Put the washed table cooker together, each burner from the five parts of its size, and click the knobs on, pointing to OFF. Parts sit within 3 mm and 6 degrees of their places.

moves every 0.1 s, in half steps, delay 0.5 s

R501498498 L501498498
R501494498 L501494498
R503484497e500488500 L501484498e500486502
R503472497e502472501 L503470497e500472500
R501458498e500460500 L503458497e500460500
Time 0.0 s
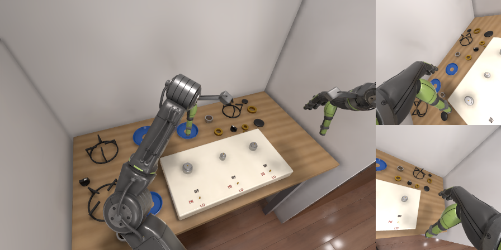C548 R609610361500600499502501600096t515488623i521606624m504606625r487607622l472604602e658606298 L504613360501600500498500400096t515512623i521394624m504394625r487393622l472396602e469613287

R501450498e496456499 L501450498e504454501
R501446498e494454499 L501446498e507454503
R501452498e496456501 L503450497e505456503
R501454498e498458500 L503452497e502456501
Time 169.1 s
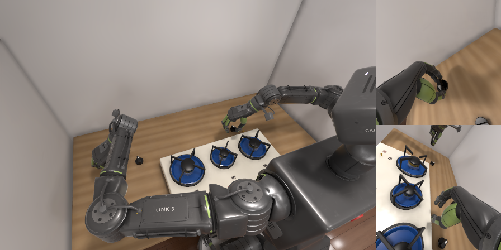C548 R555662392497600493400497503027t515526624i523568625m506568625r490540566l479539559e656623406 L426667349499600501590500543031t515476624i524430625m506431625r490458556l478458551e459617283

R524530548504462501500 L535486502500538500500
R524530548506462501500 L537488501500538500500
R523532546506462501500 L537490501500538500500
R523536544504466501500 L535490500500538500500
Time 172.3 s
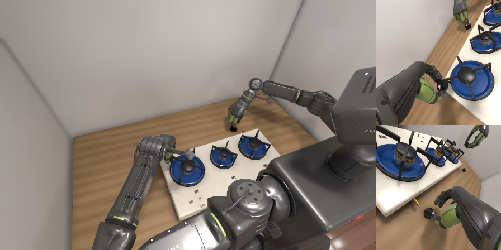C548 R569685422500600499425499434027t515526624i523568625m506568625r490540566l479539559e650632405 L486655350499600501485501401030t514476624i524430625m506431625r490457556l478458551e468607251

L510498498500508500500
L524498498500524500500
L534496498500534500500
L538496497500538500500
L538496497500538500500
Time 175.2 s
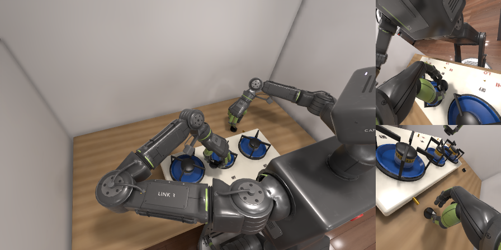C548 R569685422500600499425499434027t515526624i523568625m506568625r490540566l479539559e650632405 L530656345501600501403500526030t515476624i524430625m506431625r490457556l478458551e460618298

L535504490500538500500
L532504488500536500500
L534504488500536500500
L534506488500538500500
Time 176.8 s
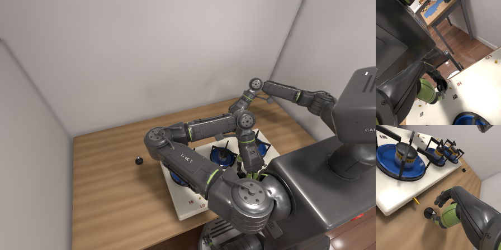C548 R569685422500600499425499434027t515526624i523568625m506568625r490540566l479539559e650632405 L557662336500600500462500592030t515476624i524430625m506431625r490457556l478458551e480624341

R497498497 L497500497
hold
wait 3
L501516498500498500500
L501532498498498499500
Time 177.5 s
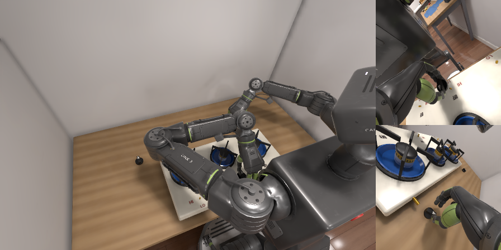C548 R569685422500600499425499434027t515526624i523568625m506568625r490540566l479539559e650632405 L557663336500600500462500592030t515476624i524430625m506431625r490457556l478458551e480625341

L500538498
L500536498
L500532498
L500528498
L501526498
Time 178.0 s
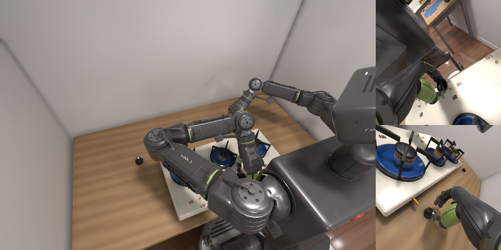C548 R569685422500600499425499434027t515526624i523568625m506568625r490540566l479539559e650632405 L557664335500600500461500592030t515476624i524430625m506431625r490457556l478458551e480625340

L501522498
hold
L500502498502498500500
hold
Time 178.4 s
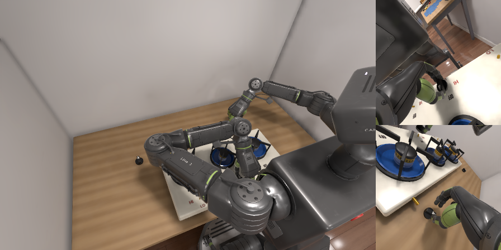C548 R569685422500600499425499434027t515526624i523568625m506568625r490540566l479539559e650632405 L557672335501600498461502592030t515476624i524430625m506431625r490457556l478458551e480631339

hold
Le499486504
Le498464511
Le495438515
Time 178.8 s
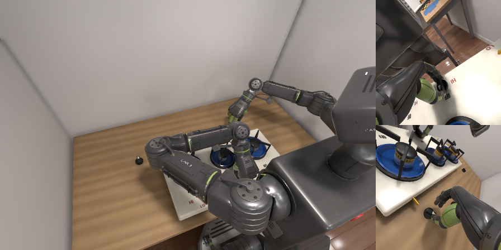C548 R569685422500600499425499434027t515526624i523568625m506568625r490540566l479539559e650632405 L557677335501600498461502592030t515476624i524430625m506431625r490457556l478458551e480633338

Le498422519
Le505418519
Le506420517
Le514426515
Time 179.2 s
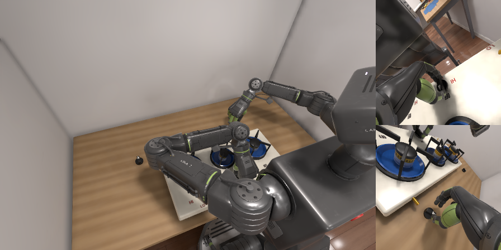C548 R569685422500600499425499434027t515526624i523568625m506568625r490540566l479539559e650632405 L557677335501600499460501592030t515476624i524430625m506431625r490457556l478458551e480632338

Le520424516
Le524422515
Le526426512
L500498498e536430512
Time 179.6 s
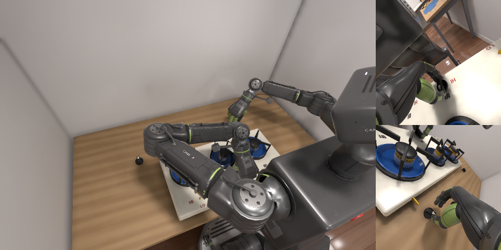C548 R569685422500600499425499434027t515526624i523568625m506568625r490540566l479539559e650632405 L557677335501600499460501592030t515476624i524430625m506431625r490457556l478458551e480617341

Le533436509
hold
L500498498
hold
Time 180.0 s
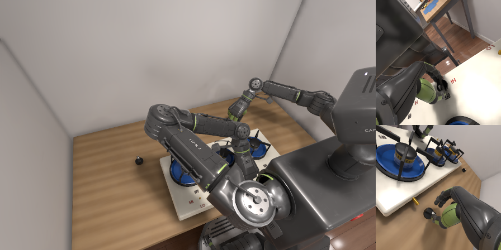C548 R569684422500600499425499434027t515526624i523568625m506568625r490540566l479539559e650632405 L557677335501600499460501592030t515476624i524430625m506431625r490457556l478458551e484600345

hold
hold
Lt501492498i500504499m500504499
Lt500499500i500501500m500501500
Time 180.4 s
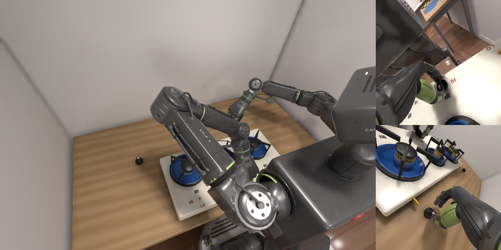C548 R569685422500600499425499434027t515526624i523568625m506568625r490540566l479539559e650632405 L557677336501600499460501592030t515476624i524430625m506431625r490457556l478458551e490588347

Lt500502500i500498500m500498500
Lt500504500i500496500m500496500
Lt500506500i500494500m500494500r500501502l500501501
Lm500495500l501503503
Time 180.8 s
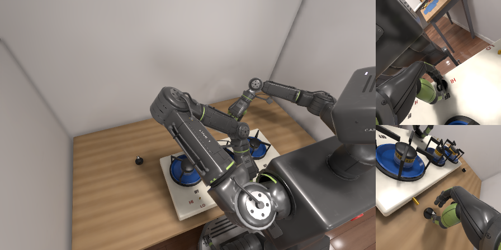C548 R569685422500600499425499434027t515526624i523568625m506568625r490540566l479539559e650632405 L557677336501600499460501592030t515476624i524430625m506431625r490457556l478458551e489588347

Lr500501505l500501504
Lr500501504l500501503
Lr500501507l501500506e496510499
Ll501501504
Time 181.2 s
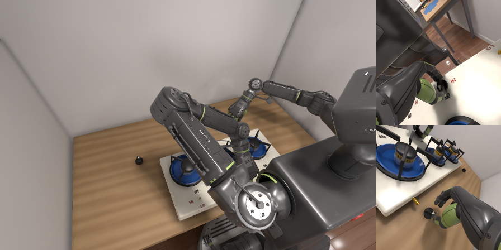C548 R569685422500600499425499434027t515526624i523568625m506568625r490540566l479539559e650632405 L557677335501600499460501592035t515478624i524428625m506429625r490457556l478458551e489588347

L500492498r500501504l501500504e491512496
L500480498
L501474498500504500500l500500501
L501482498500510500500
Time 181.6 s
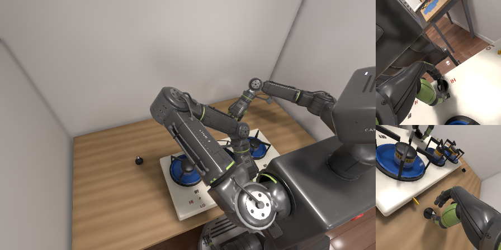C548 R569685422500600499425499434027t515526624i523568625m506568625r490540566l479539559e650632405 L557677336501600499460501592045t514483624i524424625m506424625r490459560l478460554e489588347

L501492498500518500500
L500496498500526500500
L500496498500534500500e525500521
L501496498500538500500
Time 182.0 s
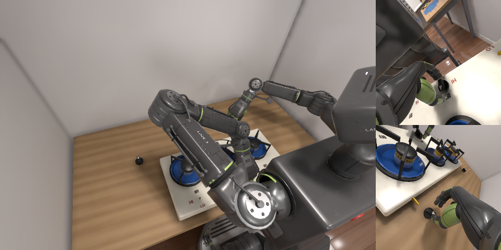C548 R569685422500600499425499434027t515526624i523568625m506568625r490540566l479539559e650632405 L557675336501600499460501592045t514483624i524423625m506424625r490460565l479461559e488590346

L501496498502538501500
L500496498502538501500e534496521
L500496498500538500500
L499496496500538500500e517522519
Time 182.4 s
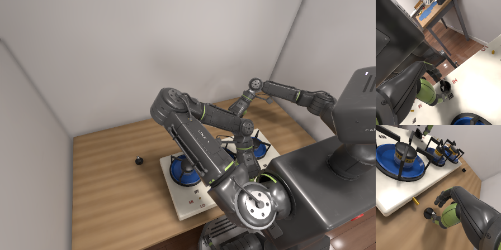C548 R569685422500600499425499434027t515526624i523568625m506568625r490540566l479539559e650632405 L557672335501600499472501596045t514483624i524423625m506424625r490460566l479461559e490589347

L499496496500538500500
R500498498 L500496498500538500500
L501496498500538502500
L501496496500538502500
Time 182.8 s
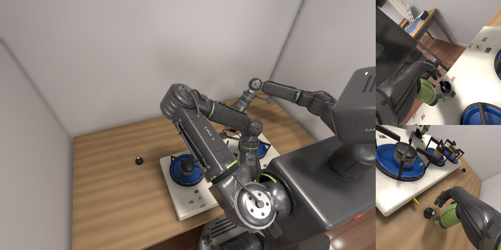C548 R569685422500600499425499434027t515526624i523568625m506568625r490540566l479539559e650632405 L557672335500600499497501600045t514483624i524423625m506424625r490460566l479461559e497589352

L499496496502538500500
L500496498502538500500e529494512
L500496498500538500500
L500496498500536500500
